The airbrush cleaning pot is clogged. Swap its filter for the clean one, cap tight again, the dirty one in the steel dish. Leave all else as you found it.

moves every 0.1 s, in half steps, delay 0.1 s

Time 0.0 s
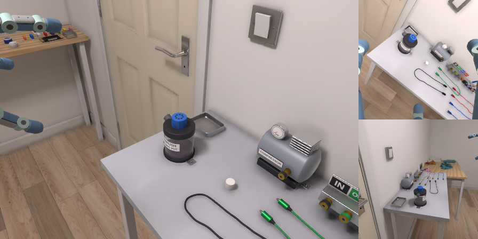C535 R444538338558550564578490438142t500418647i571541647m429541647e361503225

hold
B504502500
B513507500
B526514500
B538520499
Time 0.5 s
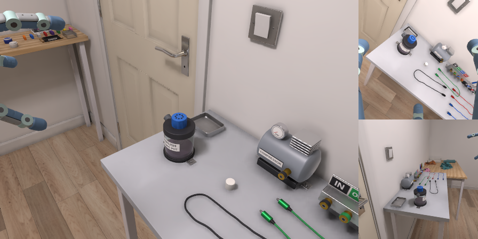C535 R446538341558550564578490438142t500418647i571541647m429541647e362503227

B547524499
B552527499
B553527500
B551526500
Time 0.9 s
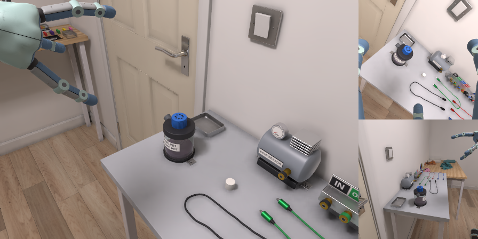C535 R461538360558550564577490438142t500418647i571541647m429541647e375503244

B545523500
B535518499
B523512499
B510505500
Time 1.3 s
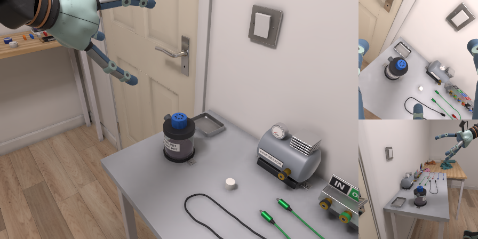C535 R474538376558550564577490437142t500418647i571541647m429541647e389503261

hold
hold
hold
hold
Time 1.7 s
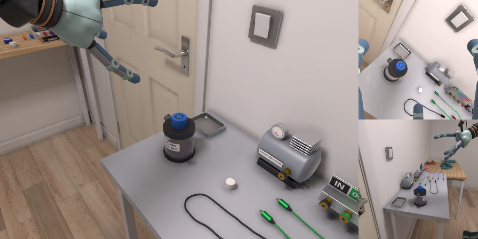C535 R474538376558550564577490437142t500418647i571541647m429541647e391503264

hold
hold
R508502503500506506500t500503500i497498500m503498500
R518504508500512515500t500512500i490494500m510494500
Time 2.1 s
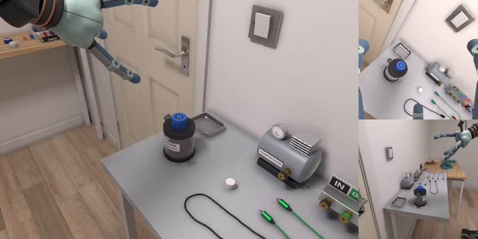C535 R474538377558550564577490437142t500418647i571541647m429541647e391503264

R533506512498522527500i490494500m510494500
R544510517497532536500t500510500i491495500m509495500
R551516524496538543500t500507499i491495499m509495499
R553522528497542545500t500506500i491495500m509495500
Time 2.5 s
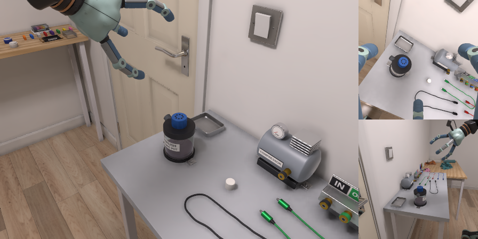C535 R482540379557564552564505423121t500431647i559534647m441534647e397499273

R549528530496546547500t500505500i491495500m510495500
R545532531494548548500t500506500i490494500m510494500
R540538533492546544500t500507500i490494500m510494500
R534548536492546544500t500508500i491495500m509495500
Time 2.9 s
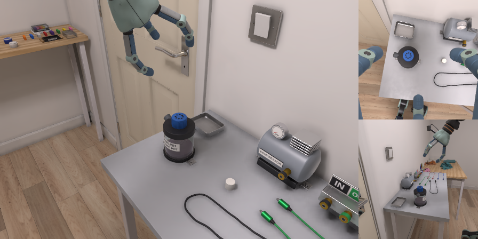C535 R492547386544585531529519406099t500438647i548528647m452528647e410496294

R530556537490546543500t500508500i496498500m504498500
R529568538488548544500t500508500i497498500m503498500
R524584538487548542500t500508500
R521596535487546538500t500503500i490494499m510494499
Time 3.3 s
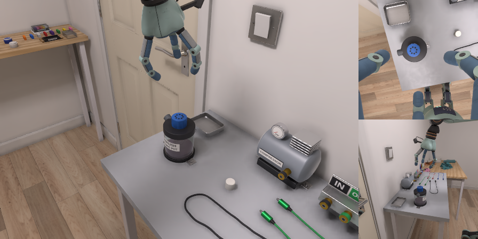C535 R498561393520597511489514402083t500448647i542524647m458524647e427501317

R514602524489540531500t500503500i499500500m501500500
R509596516491530521500t500508499i491495498m509495498
R502572506496518510500t500502500i504502500m496502500
R498546501500508504500
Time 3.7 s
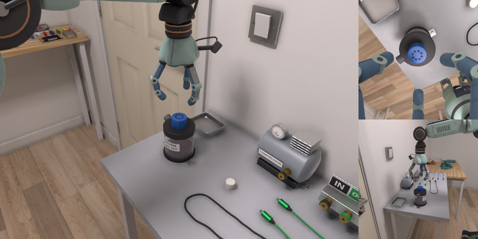C535 R500582398501600500461500408069t500455646i536521646m464521646e441511332

R497522499
R499506498500502500500
hold
hold
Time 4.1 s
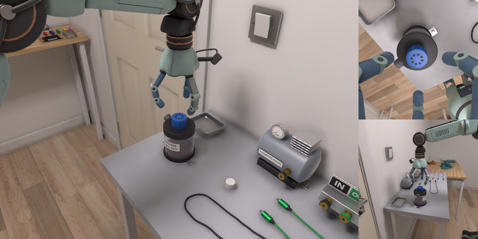C535 R500586397500600500458500409077t500453647i540523646m460523646e442512333

R499526503500504500500t500506500i495497500m505497500
R498552505500510500500t500512500i490494500m510494500
R499560503500512500500t500512500i489494500m510494500
R499552503500510500500t500512500i490494500m510494500
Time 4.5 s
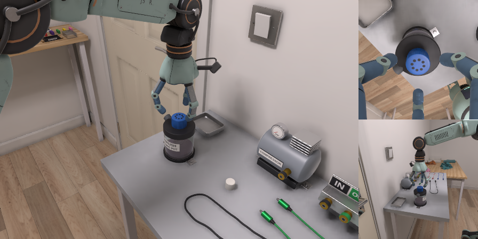C535 R499593398500600500454500411064t500461647i535520647m465520647e443513334

R500536500500508500500t500513500i490494500m510494500
R500522500t500513500i490494500m510494500
Rt500506500i491495500m509495500
R500502500500496500500t500500499i495498500m505498500
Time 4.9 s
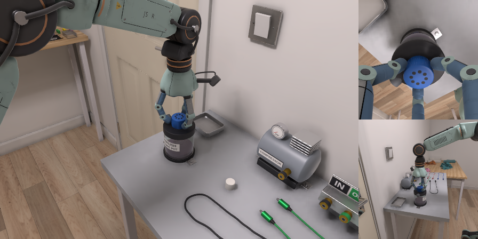C535 R499600398500600500450500414038t500474647i524514647m476513647e444514336

R499502498500482500500t500507497i493496497m507497497
R500502500500464500500t500518492i481489490m519490490
R500502500500432500500t500527488i471482482m529484482
R498500501500406500500t500529485i469479478m534483478
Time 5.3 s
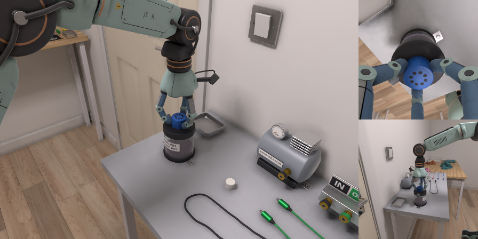C535 R500601398500600500468500405035t500475646i521516646m476511646e444514336

R498500501500394500500i472476479m535485478
R497500499500388500500
R497498499498388501500
R500498500498390501500i471477479
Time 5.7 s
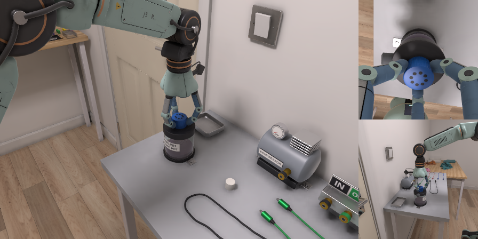C535 R499601398500600500545500411034t500476646i521514646m478512646e444514335

R500500500500390500500
R500500500500392500500
R500498500500392500500
R501500502500392500500
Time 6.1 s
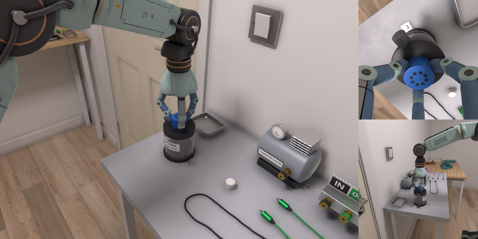C535 R499600398500600500596500472034t500476646i522514646m478513646e444514335

R501500502500390500500
R501498502500392500500
R499500503500390500500
R499500503499392498500i471476479
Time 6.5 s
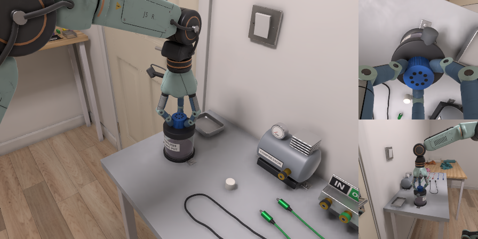C535 R499600398500600500586500551034t500476646i522514646m478512646e444514335

R499498503499390498500
R499498503498390501500
R499500503498390501500
R498500501500390500500
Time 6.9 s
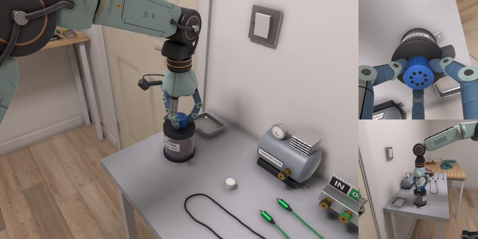C535 R500600398500600500521500598034t500476646i522513646m478512646e444514336

R498498501500392500500
R498500501500392500500
R496500502500392500500
R498498501500390500500i470477478m531482479
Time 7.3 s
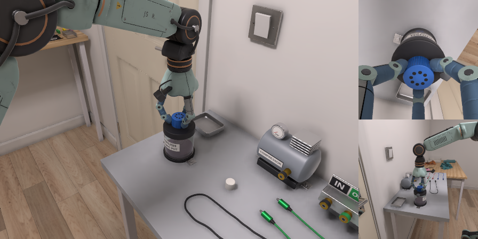C535 R500600398500600500443500582034t500475646i522513646m479513646e444514336

R498500501500390500500
R497500499500392500500
R497498499500392500500
R498498501500392500500
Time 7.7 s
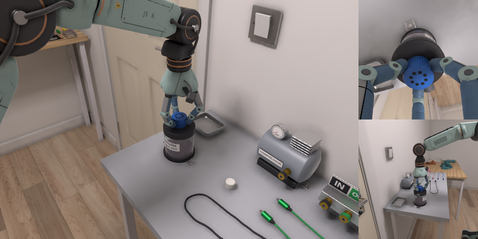C535 R499600398500600500401500514034t500475646i522513646m479512646e444514335

R498500501500392500500
R497500499500400500500
R499500498500438500500
R500500500500476500500
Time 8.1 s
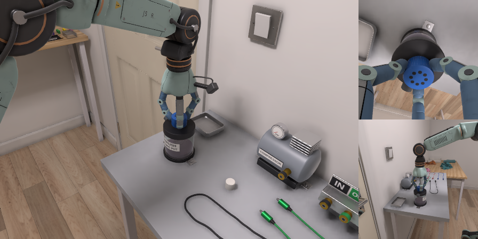C535 R499600398500600500418500443034t500475646i523513646m479512646e444514335

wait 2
R500498500t500522490i476483485m524485486
Rt500508497i491493496m509495496
Rt500499500i501500500m499500500
R500498500500504500500t500497500i502501500m497501500
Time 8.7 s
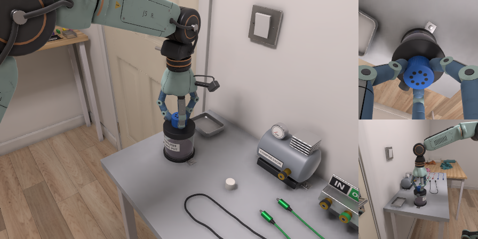C535 R499600398500600500421500439036t500475646i524513646m478513646e444514335

R501498502500510500500t500495500i504502500m496502500
R501498502500522500500t500493500i505503500m494503500
R500500500500556500500i505503500
R500500500500592500500t500497500i502502500
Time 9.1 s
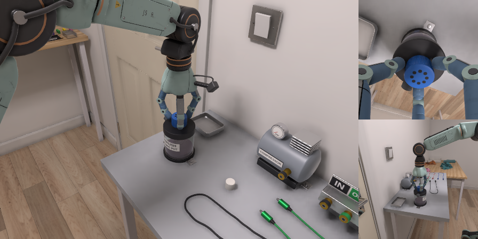C535 R499599398500600500413500451047t500468647i528516647m474515646e444514336

R500500500500606500500
R500500500500610500500
R500500500500610500500
R500500500502610499500
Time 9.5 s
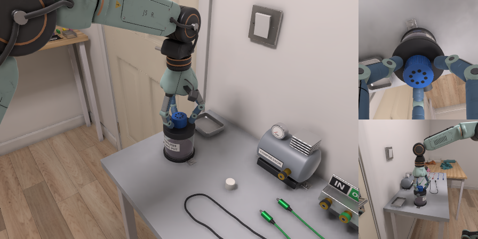C535 R499599398500600500404500528051t500467647i529517647m471517646e444514336

R500500500502608499500
R500500500500612500500
R500500500500610500500
R500500500500610500500
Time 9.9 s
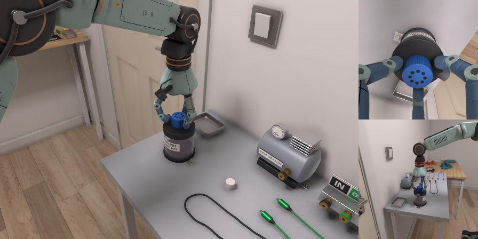C535 R499599398500600500455500589051t500467647i529517647m471517646e444514336

R500500500500610500500
R500500500502610499500
R500500500502608499500
R500500500501608502500
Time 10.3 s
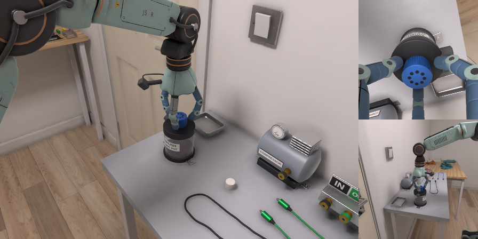C535 R499599398501600500535500594051t500467647i529517647m471517646e444514336

R500500500501612502500
R502500499500610500500
R500500500499612498500
R500500500502610499500
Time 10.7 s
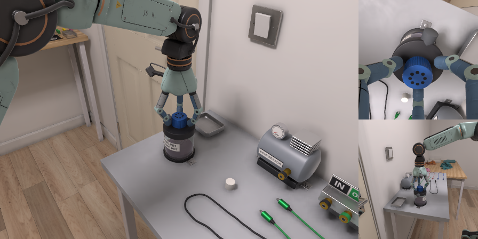C535 R499599398500600500593500536051t500467647i529517647m471517646e444514336

R500500500502610499500
R500500500500610500500
R500500500500610500500
R500500500500610500500
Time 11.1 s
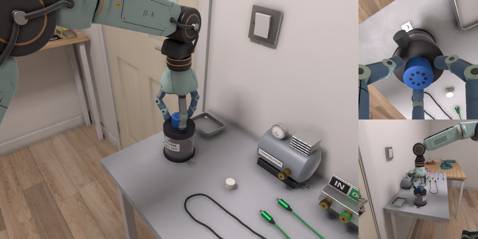C535 R499599398500600500590500456051t500467647i529517647m471517646e444514336

R500500500500610500500
R500500500500610500500
R500500500502612499500
R500500500501610497500
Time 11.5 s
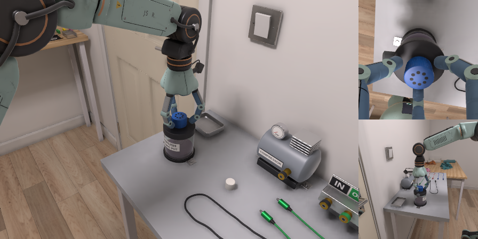C535 R499599398499600500529500404051t500467647i529517647m471517646e444514336

R500500500500612500500
R500500500500602500500
R500500500500564500500
hold
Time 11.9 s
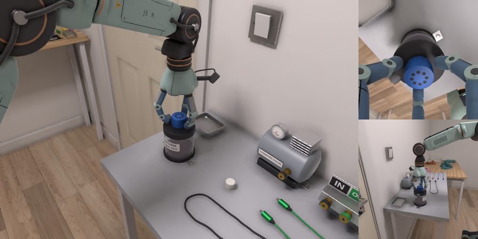C535 R500600398500600500454500411051t500467647i529517647m471517646e444514336

hold
R500500500500500500500
hold
Rt500506500i495497500m505497500
R500502500500498500500t500502499i497498499m503498499
R500502500500494500500t500511496i486492495m514492495
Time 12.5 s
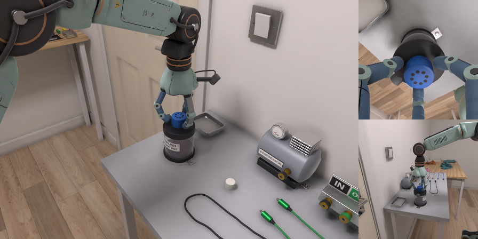C535 R499599398500600500450500413047t500469647i528516647m473516646e444514335

R499500498500488500500t500505500i496498500m504498500
R499500498500474500500t500502501i502501501m499501501
R500500500500440500500t500501500i495497499m505498499
R500500500498408501500t500513495i481488491m520490491
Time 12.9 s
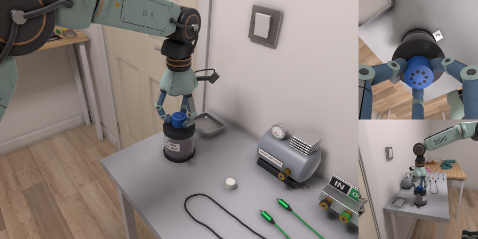C535 R499600398500600500466500406040t500473646i525515646m476514646e444514335

R500500500498394501500t500523488i469481481m530483482
R500498500500390500500t500524488i469482480m530483481
R500498500500388500500
R500498500500388500500m530484481
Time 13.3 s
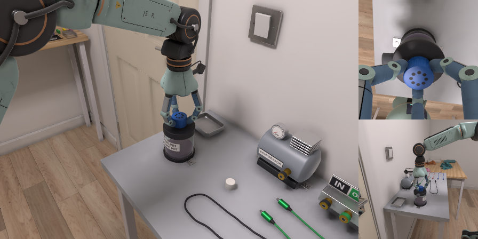C535 R499600398500600500542500409034t500475645i522513645m478512645e444514336

R500498500500390500500i471482481m530485481
R500498500500392500500i472481481
R500498500500390500500
R501498502500390500500
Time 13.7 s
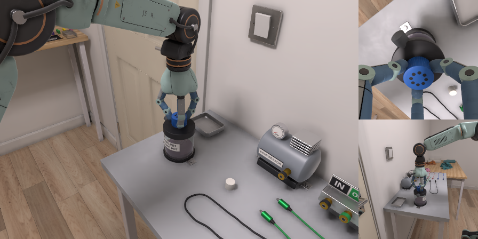C535 R499600398500600500595500470034t500475645i521514645m477511645e444514335

R501498502498390501500
R501498502498390501500
R501498502500390500500
R501498502500390500500m531486481
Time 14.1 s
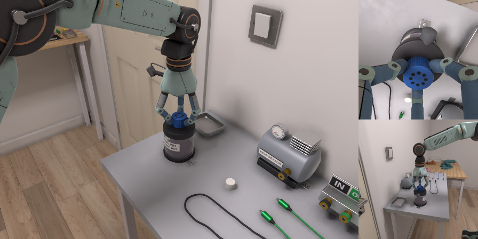C535 R499600398500600500587500549034t500475645i521513645m477511645e444514336

R501498502500388500500
R501498502498390501500
R501498502498390501500
R501498502500388500500
